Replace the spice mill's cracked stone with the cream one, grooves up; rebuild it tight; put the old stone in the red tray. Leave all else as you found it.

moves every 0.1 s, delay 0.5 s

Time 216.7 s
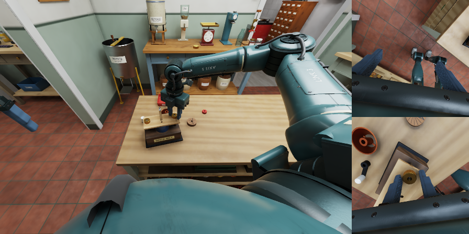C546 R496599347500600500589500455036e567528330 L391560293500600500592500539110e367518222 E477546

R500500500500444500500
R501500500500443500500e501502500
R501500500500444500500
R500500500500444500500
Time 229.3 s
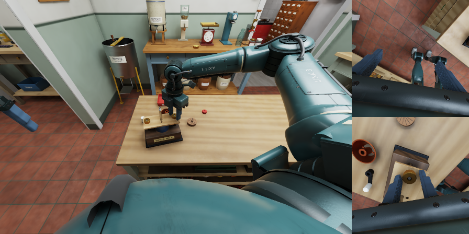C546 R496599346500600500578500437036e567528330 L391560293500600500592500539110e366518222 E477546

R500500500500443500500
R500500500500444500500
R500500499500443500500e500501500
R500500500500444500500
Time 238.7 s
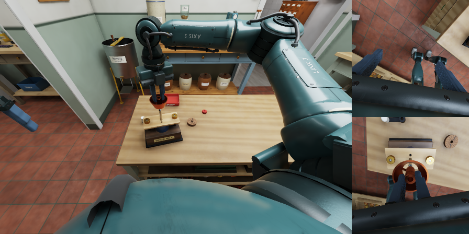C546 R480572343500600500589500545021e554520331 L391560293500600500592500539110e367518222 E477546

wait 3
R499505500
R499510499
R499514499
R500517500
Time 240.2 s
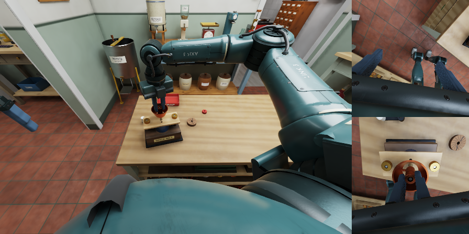C546 R480586343500600500589500545020e554525332 L391560293500600500592500539110e366518222 E477546

hold
R500502500500500500511
hold
hold
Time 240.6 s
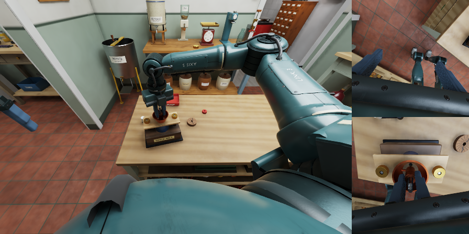C546 R480593343500600500589500545020e553528333 L391560293500600500592500539110e366518222 E477546

hold
hold
hold
R500490500
R500478500500498500500
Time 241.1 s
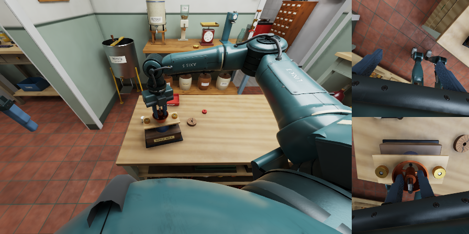C546 R480594343500600500589500545031e553529333 L391560293500600500592500539110e367518222 E477546

R500463500500494500500
R500452500500490500505
R500444500501487500500
R500444500500486500500
R500443500500486499500
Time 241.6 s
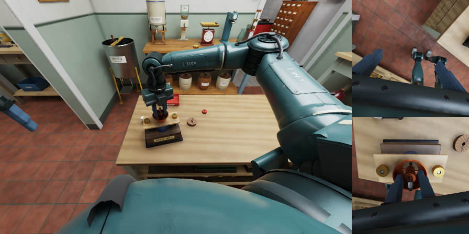C546 R480592343500600500589500545031e553528332 L391560293500600500592500539110e367518222 E477546

R500444500500487499500
R499444501500486500500
R498448503500485500500e489476491
R495462509500483500500e487476490
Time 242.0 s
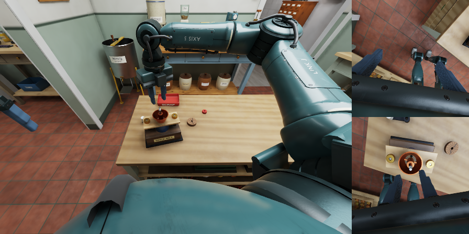C546 R480570343500600501581500559036e554520331 L391560293500600500592500539110e367518222 E477546

R491482516500481500500e484486494
R488510523500481500500e483504502
R486532528500483500500
R485545529500485500500
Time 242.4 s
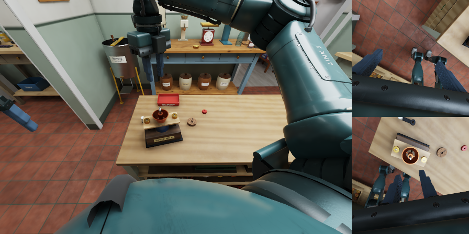C546 R480546343500600500567500575036e551511328 L391560293500600500592500539110e367518222 E477546

R485547527501486500500
R486549527501486500500
R486549526501486500500
R487550523501487500500
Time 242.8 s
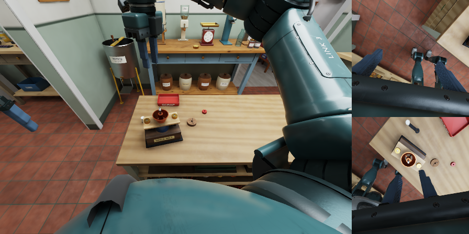C546 R476542351500600500544500590036e545506326 L391560293500600500592500539110e367518222 E477546

R489552520500487501500
R491553516500486501500
R494554512501486500500
R496555508501486500500
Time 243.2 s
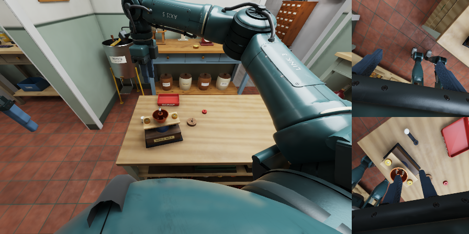C546 R470563363500600500524500597036e537516330 L391560293500600500592500539110e367518222 E477546

R498555504500487501500
R499555502500487500500
R500552500501488500500
R499541499501490500500
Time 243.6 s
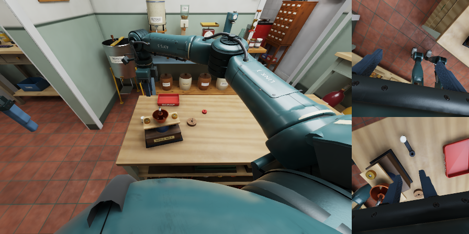C546 R465585371500600500504500600036e529529331 L391560293500600500592500539110e366518222 E477546

R500527500500494501500
R500513500500497500500
hold
hold
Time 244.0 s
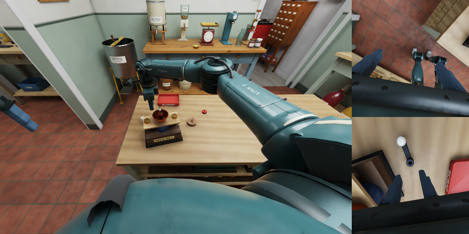C546 R465609372501600500484500599036e526541331 L390560293500600500592500539110e366518222 E477546

hold
hold
R500500500
R500506500
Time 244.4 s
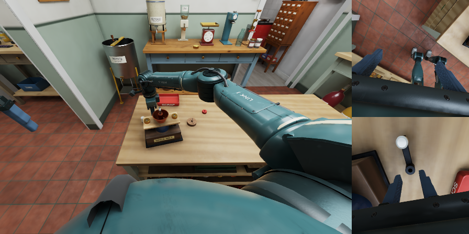C546 R465620372500600500476500597036e524548330 L391560293500600500592500539110e366518222 E477546

R500515500
R500522500
R500524500
R500519500
R500511500
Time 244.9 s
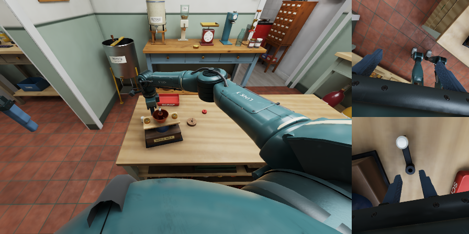C546 R465619372500600500476500597036e524548330 L391560293500600500592500539110e367518222 E477546

hold
hold
R500500500500500501477
hold
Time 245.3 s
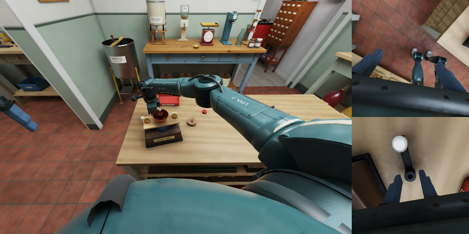C546 R465629372501600500476500597036e522553328 L391560293500600500592500539110e367518222 E477546

R500500500500500500500
hold
hold
hold
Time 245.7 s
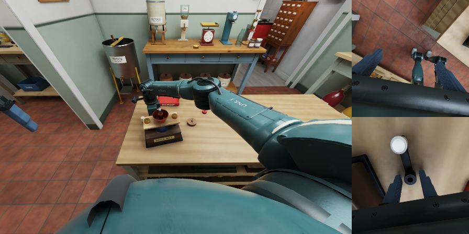C546 R465630372500600500476500597035e521554328 L391560293500600500592500539110e367518222 E477546

R500491500500501500500
R500480500500502500500
R500463500500507500500
R500451500500511500500
R500445500500513500500
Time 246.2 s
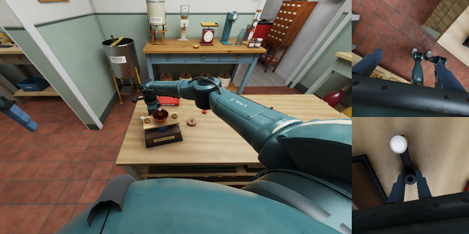C546 R465630372500600500476500597023e521554328 L391560293500600500592500539110e367518222 E477546

R500445500499514500500
R500445500499514500500
R500444500500514500500
R501445499500513500500
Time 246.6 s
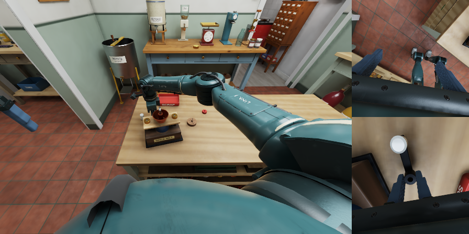C546 R465622372500600500481500598023e524550329 L391560293500600500592500539110e367518222 E477546

R501445498500514500500
R503446496500514500500
R504447492500514500500
R507447488500514500500
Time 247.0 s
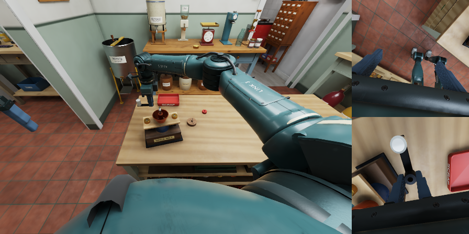C546 R465598372500600500501500600023e527537331 L391560293500600500592500539110e367518222 E477546

R508448483499514500500
R511450479499514500500
R512453476500514500500
R514453475500514500500e516474493
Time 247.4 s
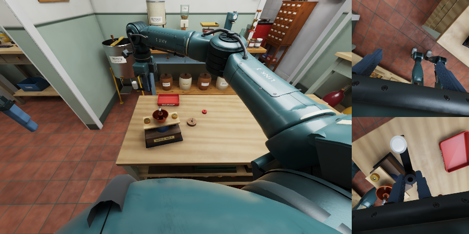C546 R465574371500600500522500598023e528526330 L391560293500600500592500539110e367518222 E477546

R514453474500514500500e516467488
R515454473500514500500e515463484
R515459473499516500500e515466482
R514474474499518500500e518472483
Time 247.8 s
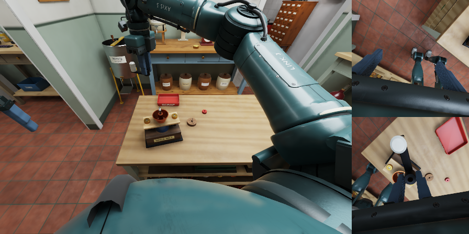C546 R469552364500600500542500591023e532514328 L391560293500600500592500539110e367518222 E477546

R512495477500520500500e520482489
R508521485500520500500e520497499
R504542493499518500500e516509507
R501553498499516500500e512515510
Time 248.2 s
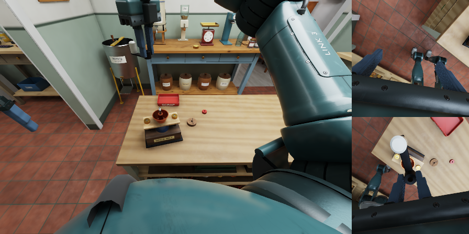C546 R475532353500600501560499580023e539501323 L391560293500600500592500539110e367518222 E477546

R500555500500514500500e509516510
R500555500500513500500e507520512
R500555500500514500500e505522512
R500554501500514501500
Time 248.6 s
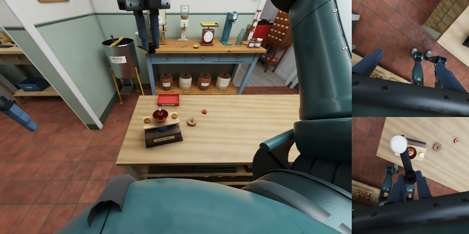C546 R480529344500600501580500560023e548493319 L391560293500600500592500539110e366518222 E477546

R500551500500513501500
R500540500500510500500
R500526500500506500500
R500512500500503500500
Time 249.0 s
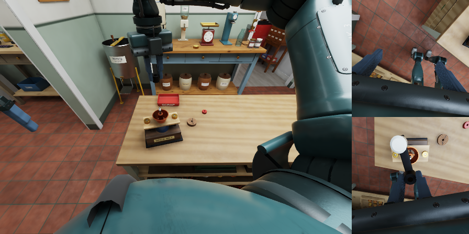C546 R480552343500600500591500541023e552501323 L391560293500600500592500539110e366518222 E477546

hold
hold
hold
hold
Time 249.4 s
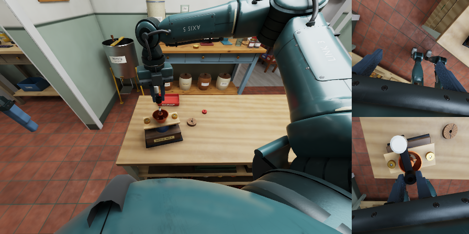C546 R480574343500600500597500523023e552509327 L390560293500600500592500539110e366518222 E477546

hold
R500499500501500500500
hold
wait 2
R500504500
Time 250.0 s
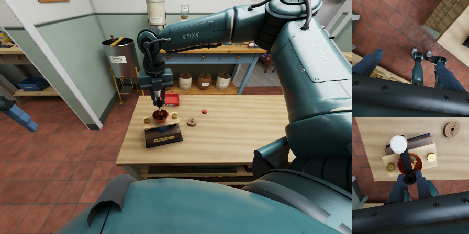C546 R480577343500600500598500520023e552510328 L391560293500600500592500539110e367518222 E477546

R500509499500501500500
R500513499
R500515500
R500518500
R500519500
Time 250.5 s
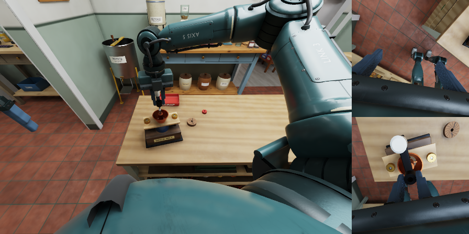C546 R480577343500600500598500520023e552510328 L391560293500600500592500539110e367518222 E477546

R500516499
R500510500
R500504500
hold
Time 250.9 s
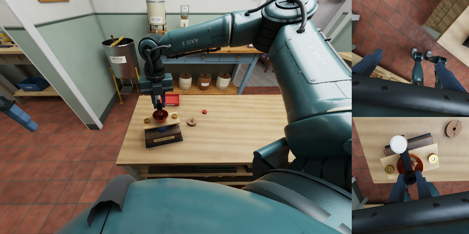C546 R480582343500600500598500519023e552512328 L391560293500600500592500539110e367518222 E477546

hold
R500501500500500500513
hold
hold
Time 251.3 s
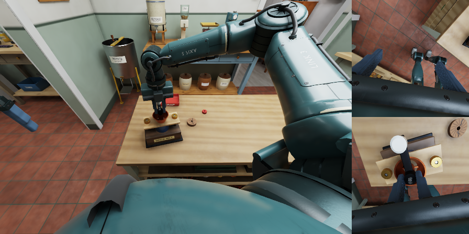C546 R480588343500600500598500519023e551515329 L391560293500600500592500539110e367518222 E477546

hold
hold
hold
R500490500
R502480501500498500500
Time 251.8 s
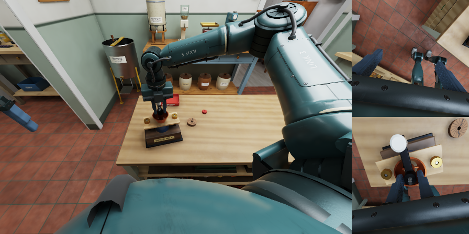C546 R480589343500600500598500519033e551515330 L391560293500600500592500539110e367518222 E477546

R509472507500490500500
R519471514500482500505e519491495
R532485522500479500500e527499496
R541502529500479500500e532510498
R544516532500481500500e532515498
